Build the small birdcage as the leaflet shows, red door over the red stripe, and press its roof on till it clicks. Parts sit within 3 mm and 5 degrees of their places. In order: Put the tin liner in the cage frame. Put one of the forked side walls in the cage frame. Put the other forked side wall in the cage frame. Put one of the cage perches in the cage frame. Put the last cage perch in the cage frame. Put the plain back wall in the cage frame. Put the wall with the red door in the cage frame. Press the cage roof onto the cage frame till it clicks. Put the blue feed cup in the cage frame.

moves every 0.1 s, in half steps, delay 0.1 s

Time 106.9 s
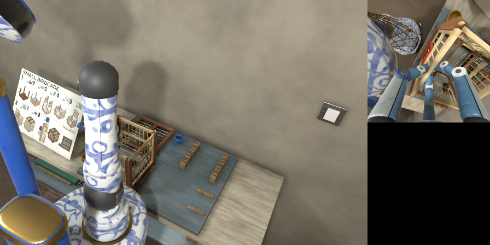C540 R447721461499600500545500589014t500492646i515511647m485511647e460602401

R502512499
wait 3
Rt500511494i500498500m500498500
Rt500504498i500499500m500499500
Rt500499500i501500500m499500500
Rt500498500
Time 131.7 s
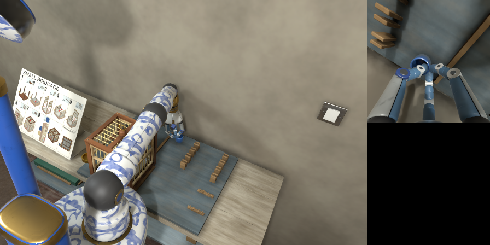C540 R514763535519598489413521544001t500491647i507505646m493505646e489677466

R451412479500498500500t500509495i494493496m507493495e502406476
R434414478500496500500t500510495i493492495m508492494
R423418477498496501500t500511494i492491494m510492493
R417422480498496501500i491491494m510491493
R414426482498494501500
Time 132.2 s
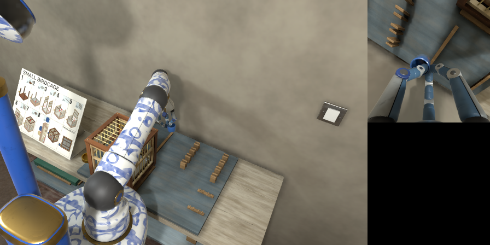C540 R501742531519598490412521542001t500491647i507505646m493504646e487654460

R411428486498492501500
R410430492498492501500
R409432494498492501500
R406436494498492501500
R405438492498492501500i492490494
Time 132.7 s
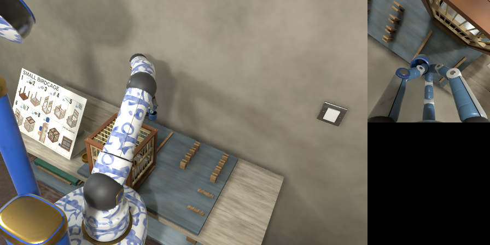C540 R478724528520598491409521536000t500491647i506504646m493504646e477640456

R403444488500492500500
R401450483500492500500t500510494i494492495m507492494
R399460473498492501500t500509495i496493496m505494496
R400468465498492501500
R402480454500492500500t500510495
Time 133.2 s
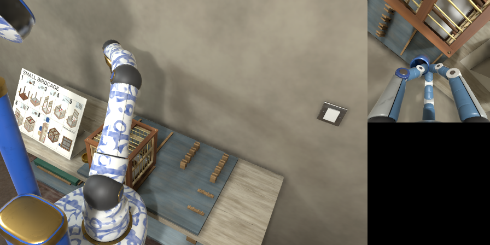C540 R453710525520598493407521529001t500491647i507504646m493504646e466633454

R404494444500492500500i497494497e473476481
R409508437498492501500i496493497m505493496
R415520431498492501500t500512494i495492496m507492495
R423530426498492501500t500513493i493491495m508491494
R429538425498492501500i493491494m509491493
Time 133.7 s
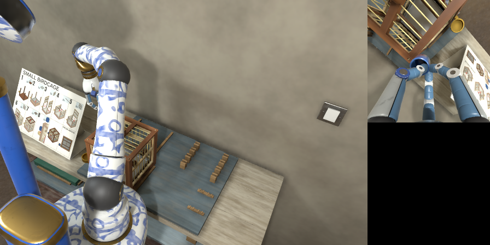C540 R428710511521598494405522522001t500491647i507504646m493504646e458627448

R438550425498492501500t500512493
R448562426500492500500
R461572428501492502500
R471578434499494503500
R487576450498496501500
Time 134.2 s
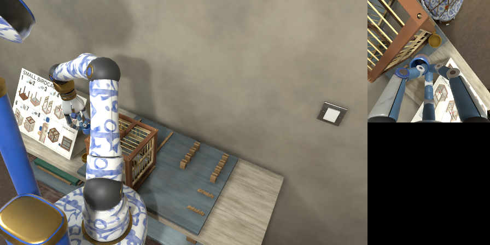C540 R413724491522598496404522515000t500491646i507504646m494504645e452624445

R498568464498496501500
R508556477
R512548484501496502500i494491495m508491494
R511538491
R510530494500498500500
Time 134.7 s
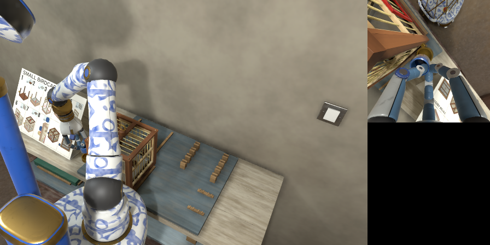C540 R412741482521598496403522512000t500491646i507504646m494504645e449627448

R508516498t500511494i496492496m505492495
Rt500509495i498494498m503493497
hold
Rt500510495
Rt500511494
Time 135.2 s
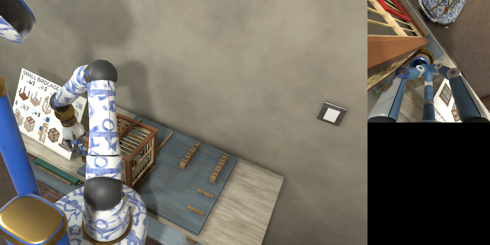C540 R414745481521598497403522511001t500490646i507504646m493504646e449628449

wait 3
R500502500498500501500
R497504499498500504500
R497506499496502505500
R498506501496502505500
hold
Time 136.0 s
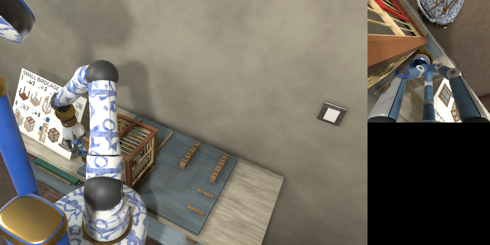C540 R413746481519598495403520511001t500491646i507504646m493504646e450629450

R500504500498500504500
hold
hold
hold
hold
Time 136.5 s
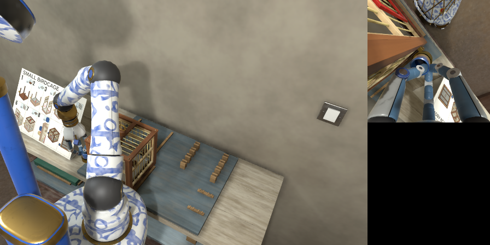C540 R413747481517598493402518511001t500491646i507504646m493504646e451630451

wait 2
R500502500
R500506500
R500510500
R500514500
R500512500
R500510500
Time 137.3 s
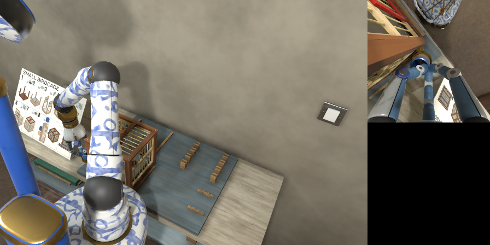C540 R413749481517598493402518511001t500491646i507504646m493504646e450631451

hold
hold
hold
Rt500505498i499497499m502497499
Rt500499500i499500500m501500500
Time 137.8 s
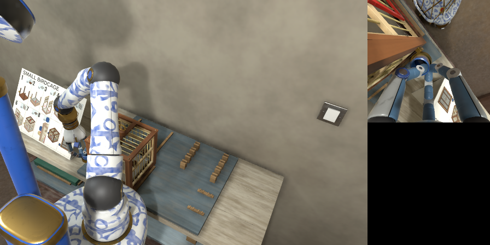C540 R413750481517598493402518511001t500491646i507504646m493504646e450632452

Ri501500500m499500500
Rt500499500i502501500m498501500
Rt500499500i503501500m497501500
Rt500498500i503501500m497501500
Rt500494499i505503500m495503500
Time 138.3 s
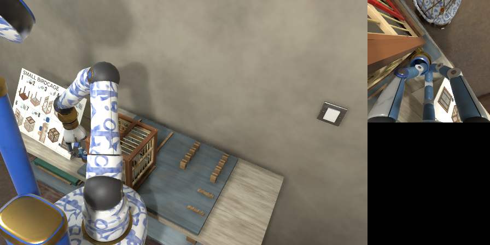C540 R413750481517598493402518511005t500488647i509505646m491505646e450632452

Ri505503500m495503500
Rt500497500
hold
R503500501
R504498500
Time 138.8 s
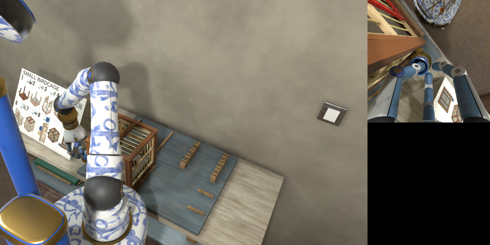C540 R413750481517598493402518511017t500483647i514508646m486508646e450632452

R504488500
R498474501e510492494
R494466501
R492466502
R494476501
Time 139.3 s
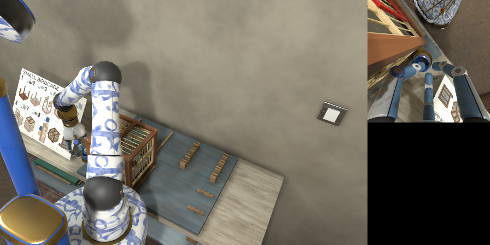C540 R413746481517598493402518511017t500483647i515508646m486508646e452630451

R496488500
hold
hold
R502500499
R496492493t500494500i505503501m495503501
R487480485t500489500i510506501m490506501
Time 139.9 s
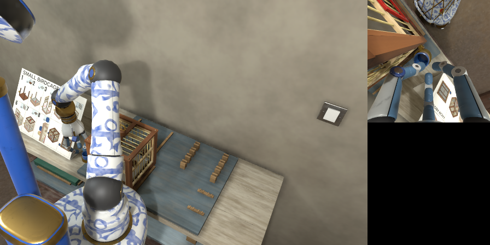C540 R412743482517598493402518511017t500483647i515508646m486508646e452629450

R472464472t500484500i514508500m486508500
R459450461
R451440454
R452436452i503502500m497502500
R452438452
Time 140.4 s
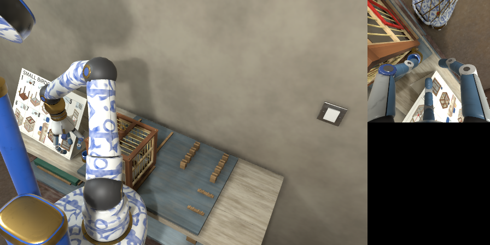C540 R404733474517598493402518511049t500467647i528516646m472516646e449623443

R453440453
R459450461
R472464472
R487480485
R493490492
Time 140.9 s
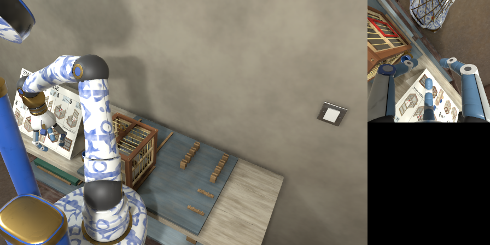C540 R393719464517598493402518511051t500466647i529517647m471517646e446617435

hold
R500500500
hold
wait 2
R501502502
hold
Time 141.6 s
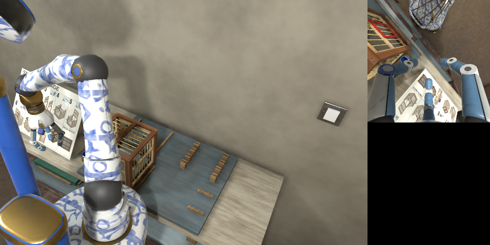C540 R392718463517598493402518511051t500466647i529517647m471517646e445617435

hold
hold
hold
hold
hold
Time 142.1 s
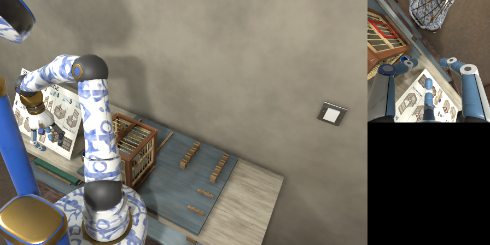C540 R393718463517598493402518511051t500466647i529517647m471517646e445617435

hold
hold
hold
hold
hold
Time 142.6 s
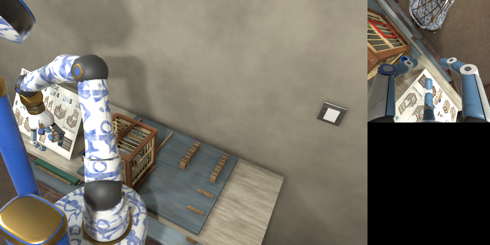C540 R393718463517598493402518511051t500466647i529517647m471517646e445617435

done
